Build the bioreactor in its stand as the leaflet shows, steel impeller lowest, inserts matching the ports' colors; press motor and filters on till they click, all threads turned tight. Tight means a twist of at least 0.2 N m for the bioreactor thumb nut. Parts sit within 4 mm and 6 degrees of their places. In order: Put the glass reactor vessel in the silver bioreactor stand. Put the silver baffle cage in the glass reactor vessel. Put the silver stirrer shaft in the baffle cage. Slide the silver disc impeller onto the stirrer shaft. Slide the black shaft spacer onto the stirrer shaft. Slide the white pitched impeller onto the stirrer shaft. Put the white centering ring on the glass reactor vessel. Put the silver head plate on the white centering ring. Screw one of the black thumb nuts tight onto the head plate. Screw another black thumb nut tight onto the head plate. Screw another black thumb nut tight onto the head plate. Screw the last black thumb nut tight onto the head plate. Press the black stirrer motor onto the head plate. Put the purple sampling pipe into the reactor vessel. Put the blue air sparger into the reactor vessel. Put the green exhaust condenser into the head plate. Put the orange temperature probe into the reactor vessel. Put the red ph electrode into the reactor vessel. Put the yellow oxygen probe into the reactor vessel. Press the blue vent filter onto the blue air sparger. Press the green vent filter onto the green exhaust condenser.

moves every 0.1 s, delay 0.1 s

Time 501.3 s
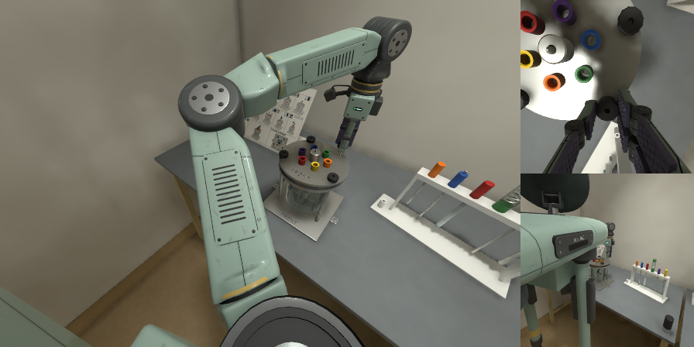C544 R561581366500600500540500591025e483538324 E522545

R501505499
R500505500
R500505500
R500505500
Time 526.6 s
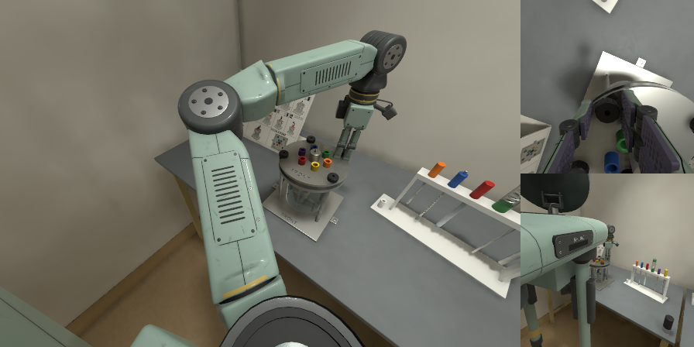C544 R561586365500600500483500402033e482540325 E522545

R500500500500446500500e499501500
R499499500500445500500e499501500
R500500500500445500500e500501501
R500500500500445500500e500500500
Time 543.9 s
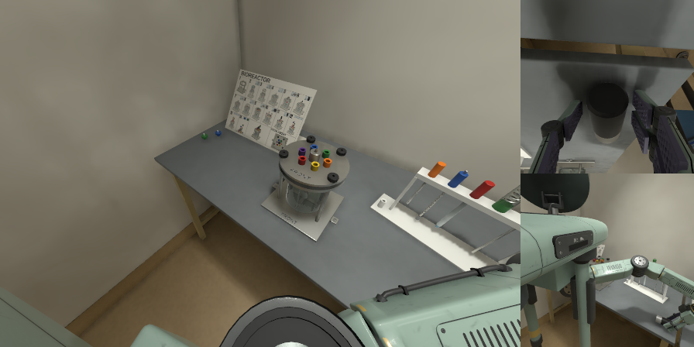C544 R641635239453583531444499417059e596563266 E522545

R500500500500500500460
hold
hold
R500500500500500500460
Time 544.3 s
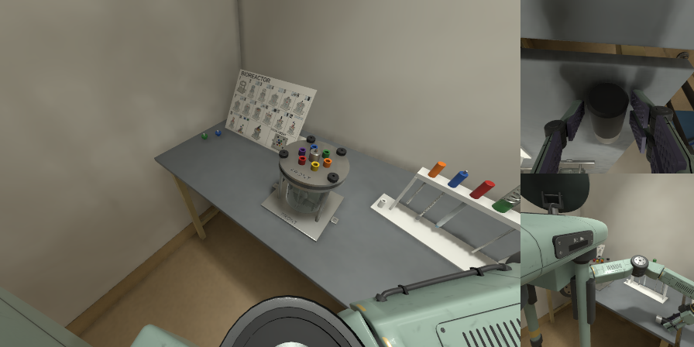C544 R641635239453583531444500417051e596563267 E522545

R500499500500500500460
R500500500500500500490
R500500500500500500490
R500500500500500500490
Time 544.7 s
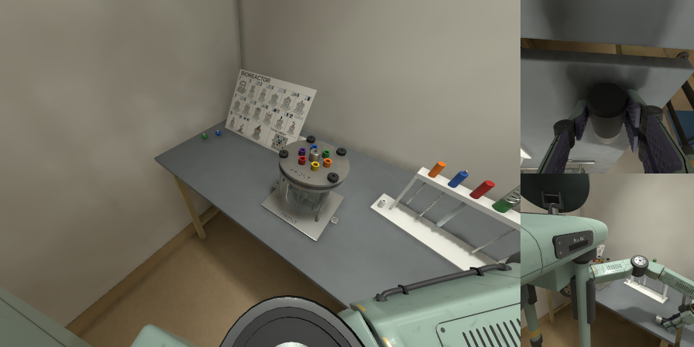C544 R641635239453583531444499417041e596563267 E522545

hold
hold
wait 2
R500494500
R500487500
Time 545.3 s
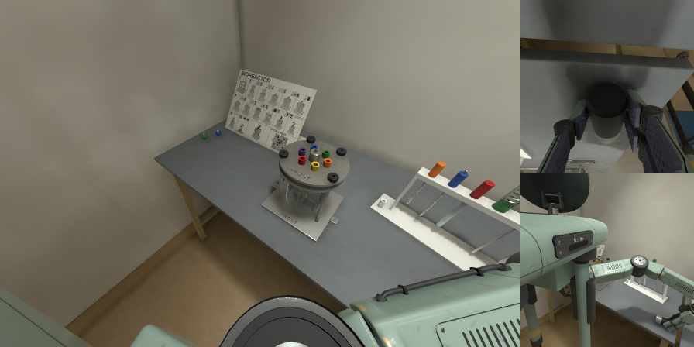C544 R641635239453583531444499417041e596563267 E522545

R500477500
R500471500
R500474500
R500483500
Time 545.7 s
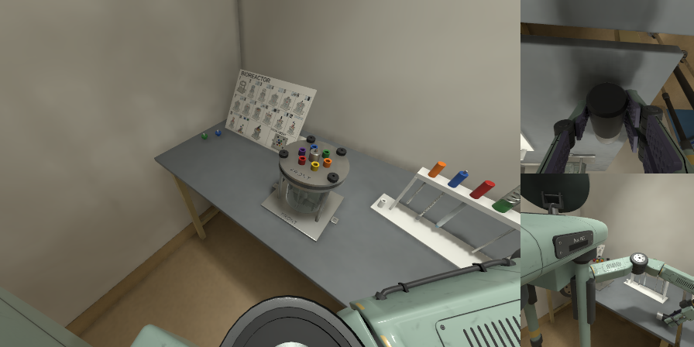C544 R641627239454583531444499417041e595559267 E522545

R500492500
hold
R500499499
hold
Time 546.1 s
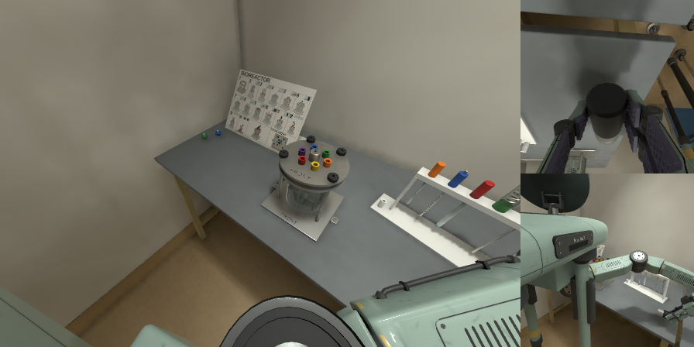C544 R641622239453583531444499417041e594557267 E522545

hold
hold
R500494501
R499487502499500499500
R493478509497500495500
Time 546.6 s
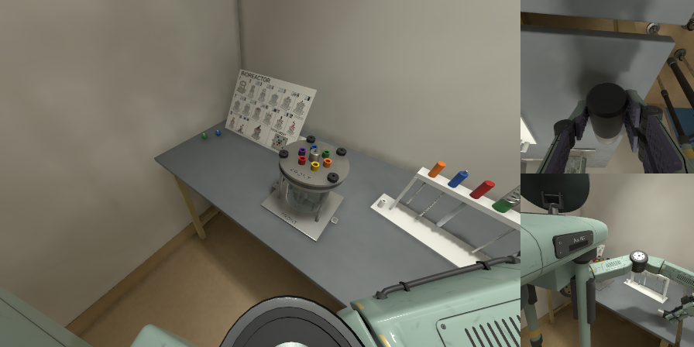C544 R641622239453583531444499417041e594556267 E522545

R487472517495500493500
R480468526493500491500e467462548
R474469532492499490500e459464554
R470471536492499489500e453476560
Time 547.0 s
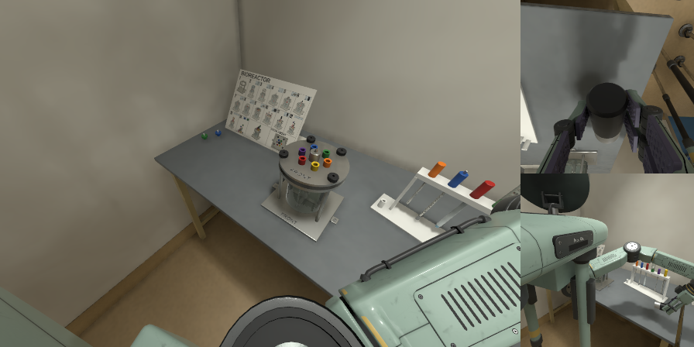C544 R636611245463589525443500418041e585544281 E522545

R470473538492500489500e451493562
R469474540492500490500e447499558
R469476540492499490500e444506554
R468476539492499489500e442513550
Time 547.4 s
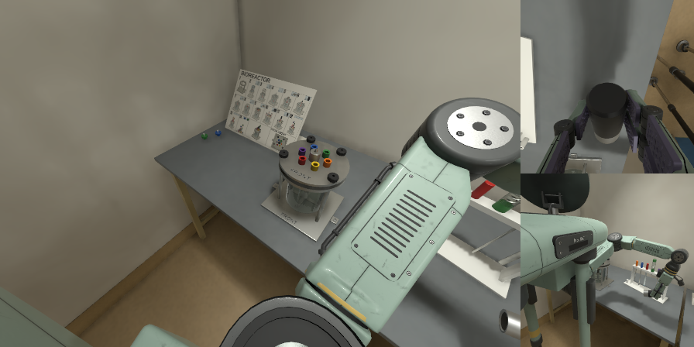C544 R623599261480597514443500418041e563538307 E522545

R469477538492500490500
R469478539492500490500
R469479539492500489500
R467479540492500489500
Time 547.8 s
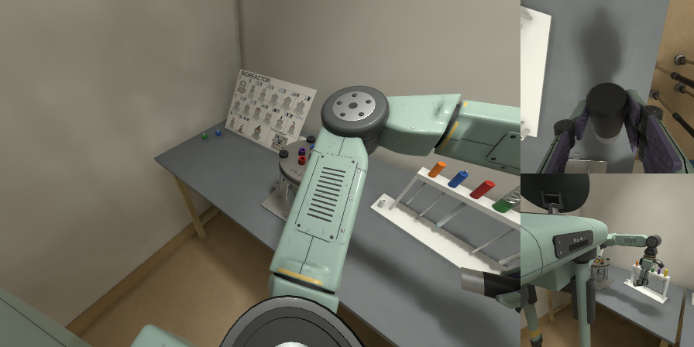C544 R609590278497600502444500417041e536542326 E522545

R467479540492500489500e431515516
R468479539493500490500
R467479540493500489500
R467480540492500489500
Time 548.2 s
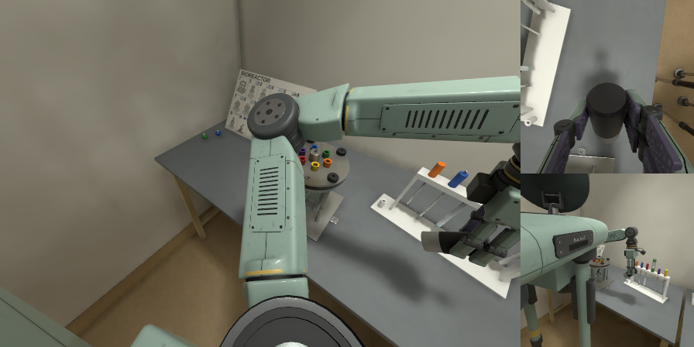C544 R595581295514599491444501417041e507550333 E522545

R468482539492500490500
R468482539492500490500
R467481540492499489500
R466482540492499489500e457516488
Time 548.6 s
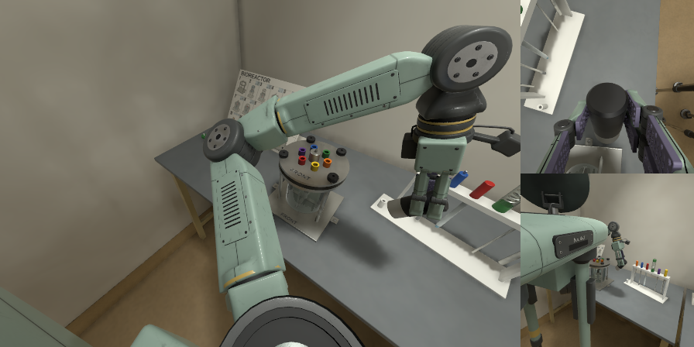C544 R580573312531593479444500417041e485563333 E522545

R467483539493500489500e463511487
R467482540493500489500e471516489
R468484540492500489500e474509488
R467485541492500489500e478506489
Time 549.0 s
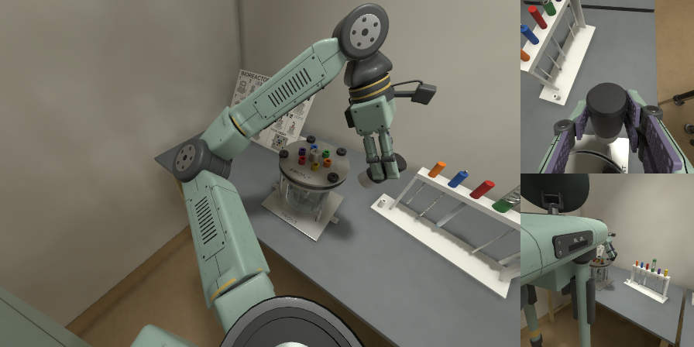C544 R565565329546583470445501417041e469571328 E522545

R466485540493500488500e484509492
R467488539493500489500e489507494
R466491540492500489500e487499492
R470496536493500490500e491500495
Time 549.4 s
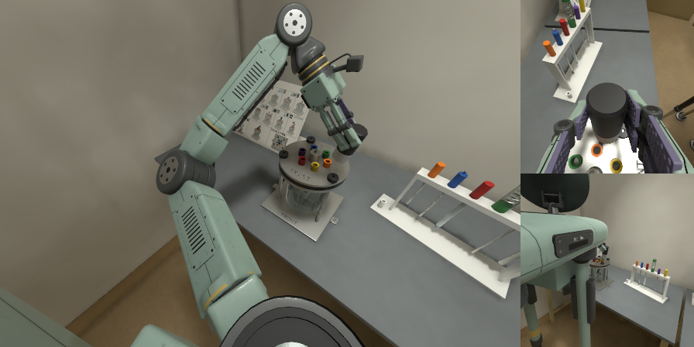C544 R550560347560570461445501417041e461574324 E522545

R475501530495499492500e497506498
R485507519496499495500e500511500
R492509510497500496500e499512501
Re500506500
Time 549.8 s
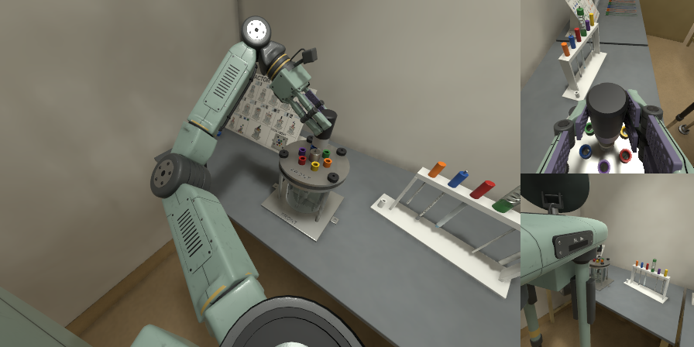C544 R539560360568558455445500416041e459576323 E522545

R500502500
hold
hold
hold
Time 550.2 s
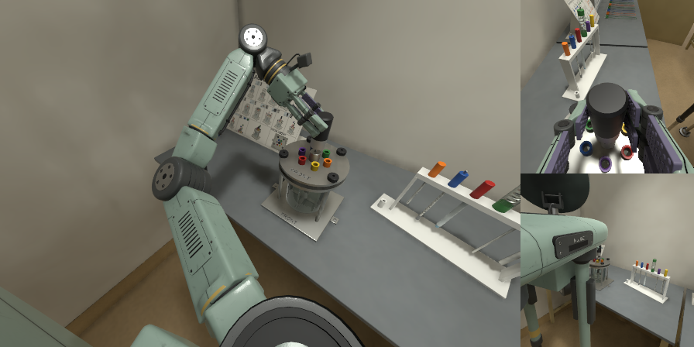C544 R539561360569556455445500416041e459577323 E522545

R500500500
R500502500
R500504500499500500500
R500504500
R500504500499500499500
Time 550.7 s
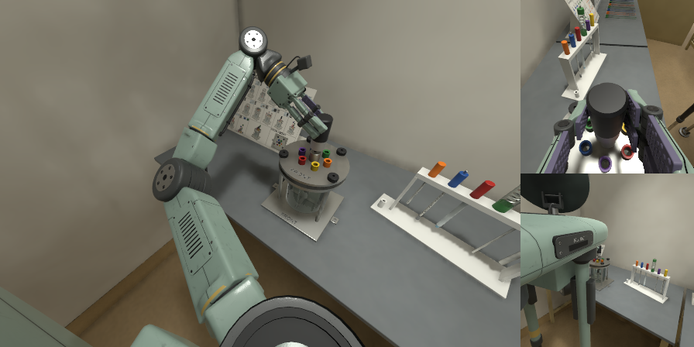C544 R539563360569556454445500416041e459578323 E522545

R499504500
R499504500
R500504500
R500505500
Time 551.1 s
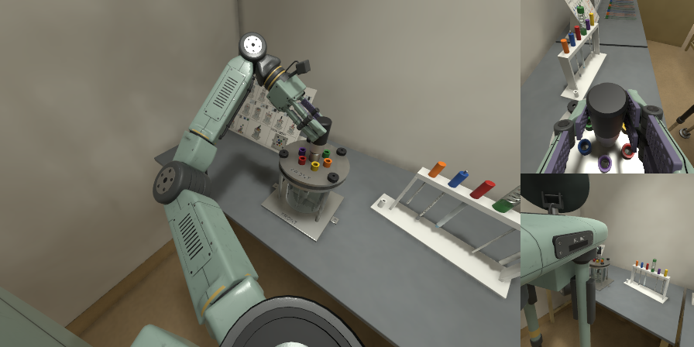C544 R539565360570555454445500416041e459580322 E522545

R500505500
R499504500
R499504500
R500505500
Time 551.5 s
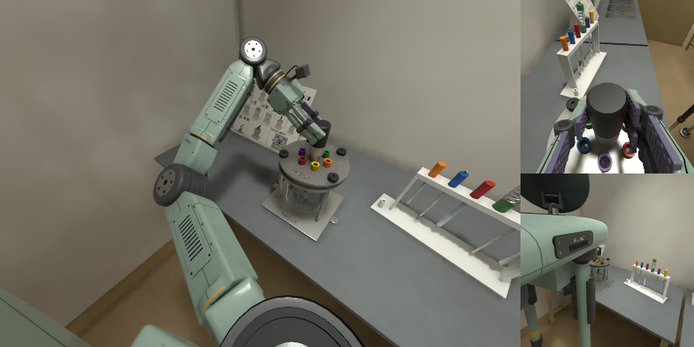C544 R539567360570555454445500416041e458582322 E522545

R501505500
R500504500
R500504500
R500504499
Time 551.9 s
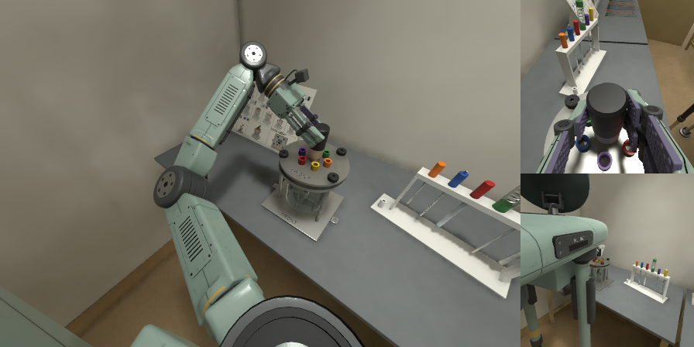C544 R539570360569555454445499417041e458583322 E522545

R501505500
R501507500
R501508500
R501509500
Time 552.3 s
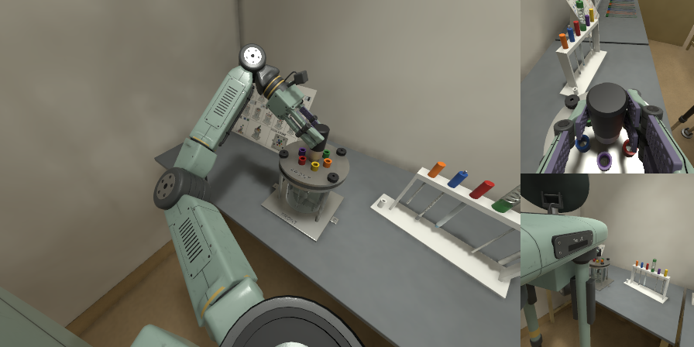C544 R539570361570554454445501416041e458584322 E522545

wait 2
R501506500
R501504500
R501502500
R501500500
hold
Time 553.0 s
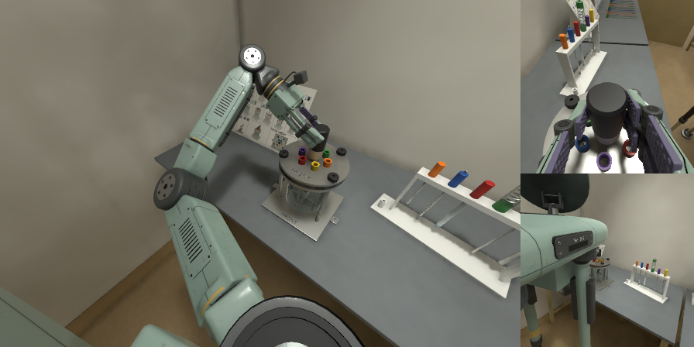C544 R539570360570554454445500416041e458584322 E522545

hold
R501499500
R501498500
hold
hold
R500499500500500500500
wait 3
R500500500500500500513
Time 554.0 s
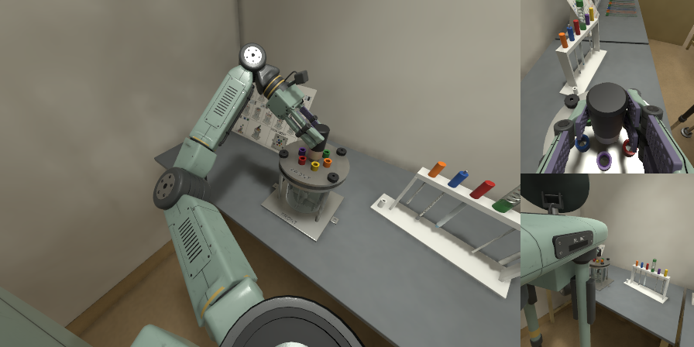C544 R539570360570555454445500416041e458584322 E522545

hold
hold
hold
hold
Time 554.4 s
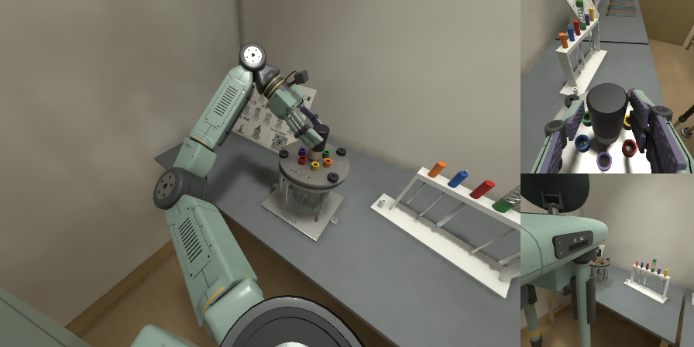C544 R539570360570555454445500416054e458584322 E522545

hold
R499499501
R496495503e498492499
R490490507e497483499
R481484512e498475500
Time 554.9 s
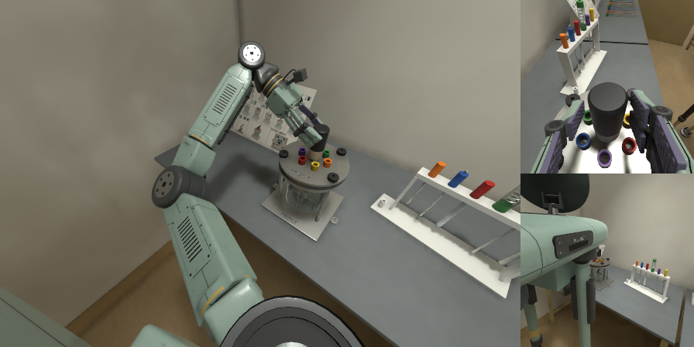C544 R537569361570555454445500416054e458583322 E522545

R478481516500500501474e499466499
R481479517501500502500e503460500
R491478515502500504500e510463502
R507479511503500504500
